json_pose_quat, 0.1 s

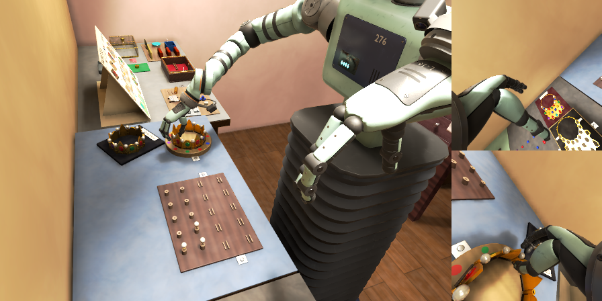R 452 -311 55, 7 -3 -100, 98 18 6, 26, tips 13 20 104, 20 59 105, 6 59 105. L 420 372 462, 0 0 -100, -100 0 0, 81, tips 13 10 103, 18 -89 104, 3 -90 105. Base. Camera 615 533 651, -31 -73 -61, -94 34 6
{"right": {"position": [0.452, -0.311, 0.055], "rotation": [0.036, 0.641, 0.767, 0.011], "gripper": 0.026, "thumb": [0.013, 0.020, 0.104], "index": [0.020, 0.059, 0.105], "middle": [0.006, 0.059, 0.105]}, "left": {"position": [0.420, 0.372, 0.462], "rotation": [0.000, -0.707, 0.707, -0.001], "gripper": 0.081, "thumb": [0.013, 0.010, 0.103], "index": [0.018, -0.089, 0.104], "middle": [0.003, -0.090, 0.105]}, "base": [0.000, 0.000, 0.000]}

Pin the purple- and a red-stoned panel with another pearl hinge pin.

{"right": {"position": [0.452, -0.310, 0.065], "index": [0.020, 0.058, 0.105], "middle": [0.005, 0.059, 0.105]}}
